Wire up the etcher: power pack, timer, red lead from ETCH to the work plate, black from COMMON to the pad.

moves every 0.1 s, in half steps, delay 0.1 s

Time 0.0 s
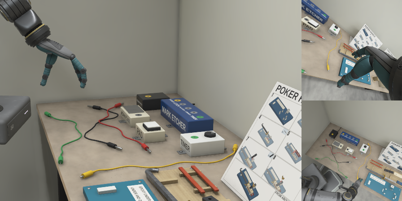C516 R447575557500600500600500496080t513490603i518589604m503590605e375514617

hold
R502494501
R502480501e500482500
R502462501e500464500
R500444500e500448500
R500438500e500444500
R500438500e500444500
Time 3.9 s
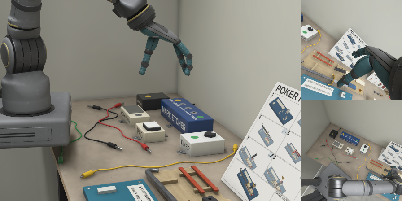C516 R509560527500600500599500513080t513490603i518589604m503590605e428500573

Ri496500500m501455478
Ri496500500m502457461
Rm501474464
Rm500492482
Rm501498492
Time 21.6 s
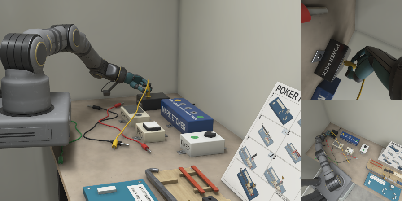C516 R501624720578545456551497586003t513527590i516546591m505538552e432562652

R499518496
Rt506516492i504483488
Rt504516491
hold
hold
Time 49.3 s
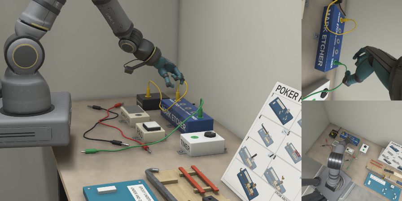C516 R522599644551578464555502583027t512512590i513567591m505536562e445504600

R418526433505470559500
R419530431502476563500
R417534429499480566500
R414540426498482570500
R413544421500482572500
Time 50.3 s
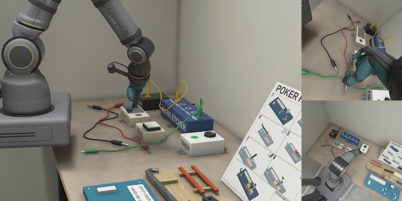C516 R483614616477595479507523597027t512512590i513567591m505536562e446504592

R424562437529458547500
R435562450525462538500
R451558465518472525500
R465550476511482515500
R479534486
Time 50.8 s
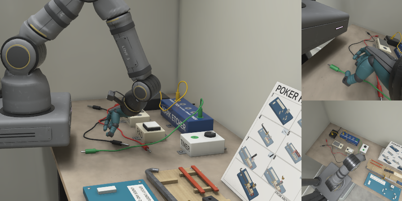C516 R468626604453587486478504597027t512512590i513567591m505536562e463517586

hold
hold
hold
hold
R486506496500504500500t501504500i500495500
R471514492500508500500
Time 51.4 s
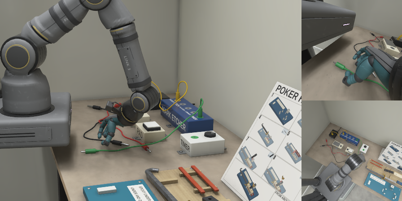C516 R464631602450586486472500596027t512512590i513567591m505536562e466521585

R463526490498510499500t501504500i500495500
R467534491498512499500i501495500
R479536493t500502500
R489532495i500497500
R496524499t500502500
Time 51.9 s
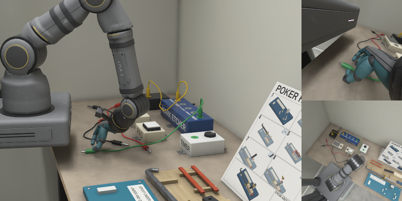C516 R458636601449585488479500598019t513517590i514560591m505536562e467523582

R500516500
Rt501503499i501495499
Rt501501500i500499500
Rt500502500i500498500
Ri500502501
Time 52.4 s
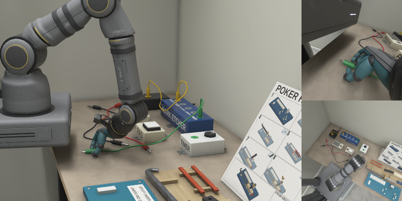C516 R458640601449585489479500598013t514520590i514556591m505536562e469526581

Ri500502500
hold
Rt500502500i500498500
R499500498t500505500i500495500
R499500496t501505500
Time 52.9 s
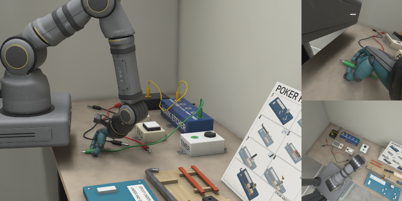C516 R458640601449586489479501598012t514522590i514557591m505536562e469526581

Ri501495500
Ri500495500
Ri501495500
Rt499497500i500497500
Rt500504498i501495497
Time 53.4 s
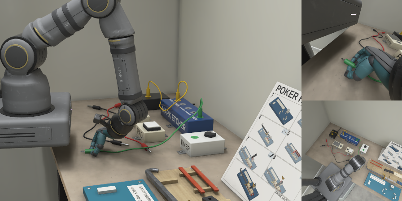C516 R457640600449586489479501598005t515526591i515550592m505536562e469526581

Rt501512494i502490493m500500498
Rt502518491i503486490m500500497
Rt502512494i502490494
Rt502511495i502490495m500500497
R506486500t502510496
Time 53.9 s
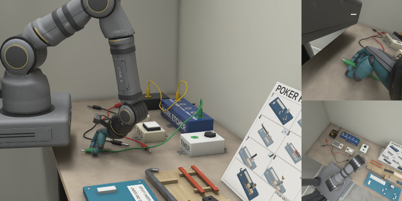C516 R457640600449586489479501598002t515528589i516548590m505536559e469526581

R516466502t501506498i500493497m500500497
R540448506492500492500
R563438510476498481500m500500497
R587436515463498468500
R599440518453500457500
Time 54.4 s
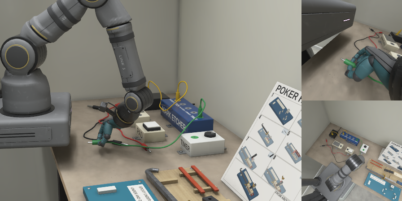C516 R465632601455587482479509597002t515527589i515549591m505536555e465520584

R603448519452506448500m500501498
R601456516455512443500
R596462513460518440500
R590466511465520437500
R588468511470520434500t502508497i502491496
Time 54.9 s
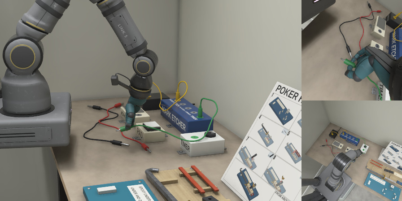C516 R486622603485588455496545589003t515527589i515549591m505537553e451508595

R587470508475516431500t502510495i502490494
R587472508481510429500t502512495i503488493
R587474508486502426500t502514493i503487491
R585476508496490427500t502515493i503486491
R583478505504478431500t502516492i504485490
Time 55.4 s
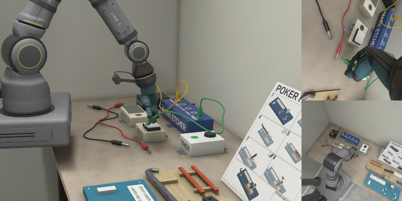C516 R505616604522578441529553580002t515528589i515548591m505537553e442504602

R576480501510470437500t502517491i504484490
R569484497515464444500
R561488497519460451500
R554490498524458457500
R550494499529456460500e558526443
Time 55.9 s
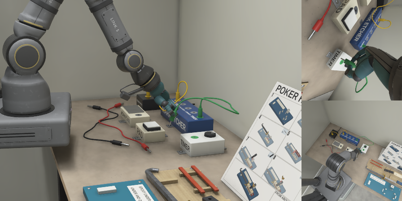C516 R522612606564563457528532590002t515528589i515548591m505537553e445504599

R550496499531454461500
R549500496532456463500
R547504494532460465500
R539514494526468474500
R533528494517480484500t502515493i503485491
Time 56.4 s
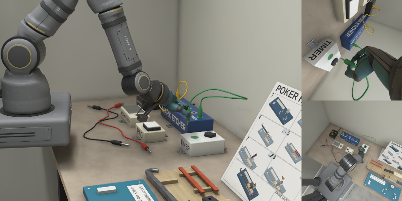C516 R533611606587548493504507600002t515528589i515548591m505537553e457512588

R524530496508490492500t502513494i503486492
Rt501509496i502490494m500501499
Rt501507498i502492496
Rt501507497
hold
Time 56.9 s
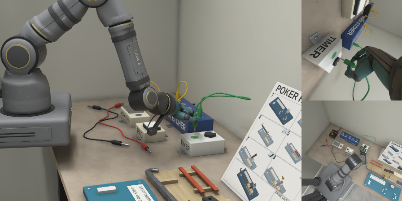C516 R537615606590543501498501600003t515527590i516548592m505538552e465520585

hold
hold
R501510498508500494500
R501520498516500488500
R501526498
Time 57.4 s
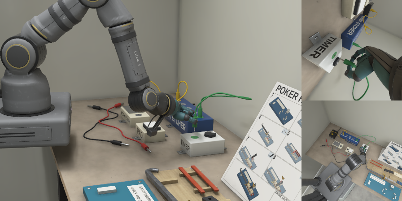C516 R537615606590543501498501600003t515527590i517548592m505538552e466520585

R501524498508500492500
R500520500
R500518500
R500518500
R500516500
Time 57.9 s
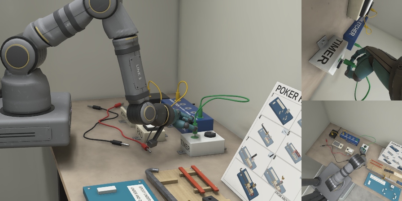C516 R537620606593538504498495600003t515527590i517548592m505538552e470527583

R501512498
R501510498t503510496i500490494m500500501
Rt504511495i501488492
Rt504513494i501487491
Rt504515493i503486491
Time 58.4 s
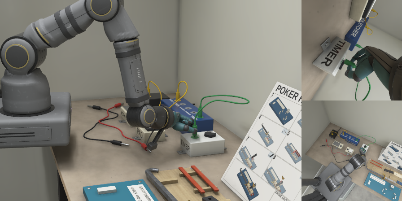C516 R537622606593538504498495600003t515527590i515548591m505538553e471528583

Rt504517491i504485490
Rt504518491i504484490
hold
R499504502
R499510502
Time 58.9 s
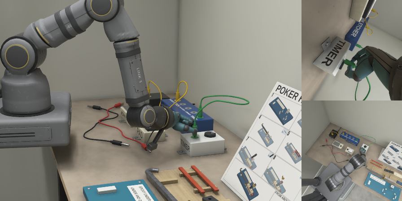C516 R537622606593538504498495600002t515528590i515548591m505538553e471528583

R499514502
R500518500
R500520500
R500524500
R501526498
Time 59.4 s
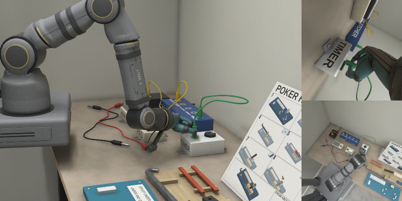C516 R536623606593537504498494600002t512528589i515548591m505538553e472530583

R501524498t505517491i504483489
hold
hold
hold
hold
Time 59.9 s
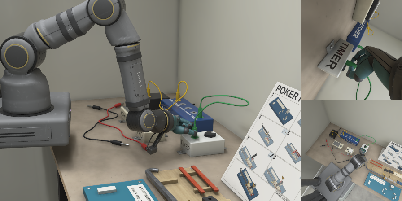C516 R537624606593537504498494600002t511528589i515548591m505538553e473531583

R500508500t505514493i503486492
R500502500t502505498i501494497
R500498500t500499500i500499500
R498496499t500499500i500501500
R485482502t500499500i500502500
R467468506499500502500t500498500i500502499
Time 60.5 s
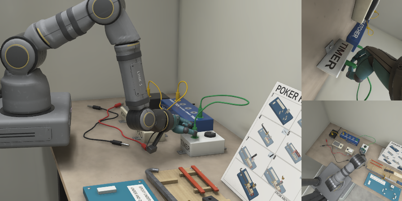C516 R536624606592538504498494600004t511527590i515549592m505538553e472530583

R444454523503504511500t499495500i499505499m500500501
R428450539508508523500t501488500i499512500m500499504
R421454558513516538500t500488501i498515500m500500505
R422462569517524552500t501490501m500500505
R426474576520530559500t502496500m500500505
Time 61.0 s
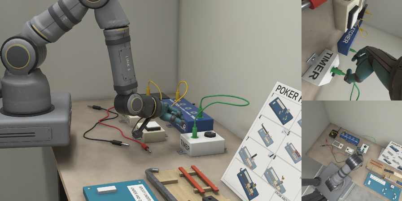C516 R525616612588547502503491600020t511516590i514561591m505538556e464518585

R429482583521534561500t502498500m500499504
R431488589524536560500i500501500m500499503
R432490594526538558500
R431494600530540553500
R431496604532542550500
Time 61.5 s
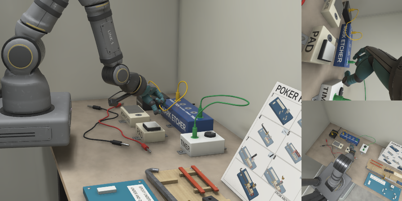C516 R510613629560580494532483593028t513511591i513567591m505537562e449506593

R432500608538542545500
R434502609541544542500
R434504609544544536500
R436506609547546533500
R438508610548548529500
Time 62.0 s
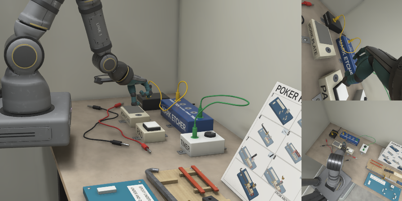C516 R495614651531595504565476572028t513511591i513567591m505537562e445505601

R440510610546550529500
R442512611545552526500
R443514609543554526500
R445516608541556525500
R446518606537560524500
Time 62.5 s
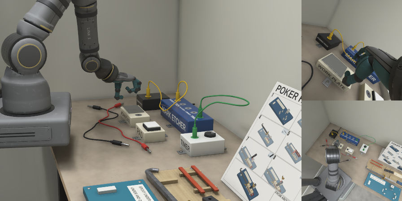C516 R482616676517595528590473535028t513511591i513567591m505537562e448511613

R450520605533562523500
R450524603529564524500
R456528598525564523500e502584581
R459534593524564521500
R469540581522560518500
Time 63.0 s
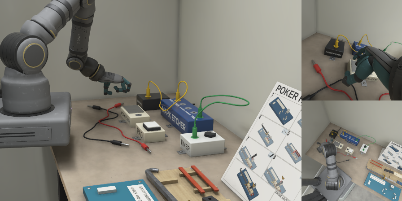C516 R471620699517589542598487487028t513511591i513567591m505537562e450524630

R476544568519552513500
R489544551514536508500
R495542536507520504500
R501530519504508501500
hold
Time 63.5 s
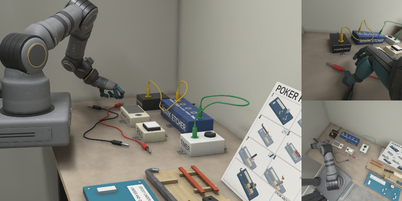C516 R466629713524586545589499454028t513511591i513567591m505537562e447541642

hold
hold
hold
R509506513t501505500i501495501
R516514525499498502500
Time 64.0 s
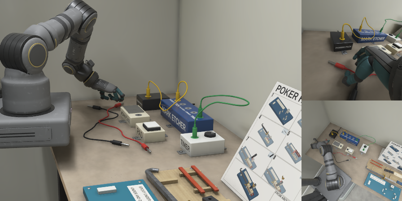C516 R467631714525585546589499453028t513511591i513567591m505537562e446544644

R519526532499496502500i500495500
R517532529501494502500t500503500i500495500
R511534520
R508530510
R503522503t500502500
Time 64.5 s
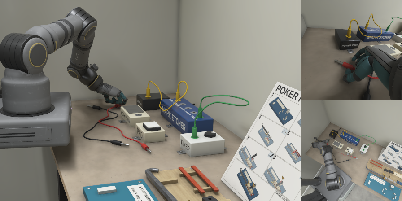C516 R470637720522586546590500456018t514517591i514559592m505537562e446550646

R502514499
Rt500499499i500498499
R501502498t500503499i501495498m500500499
Rt500501500i500499500m500500501
Rt500504499i500497499m500500499
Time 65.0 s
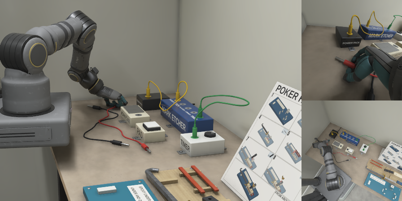C516 R470640720522586547590500456014t514519590i515556591m505537561e445553646

Rt501501501i500503501m500500501
hold
Ri500501501
Rt500505500i500495500
R498500499i500495500
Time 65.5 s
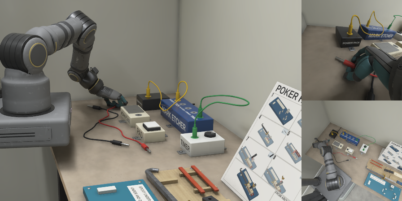C516 R470640720522586547590501456013t515521591i515558592m505537562e445553646

Ri500495500
Ri501495500
Rt500497500i501495500
Ri501495500
Rt500502498i500497498
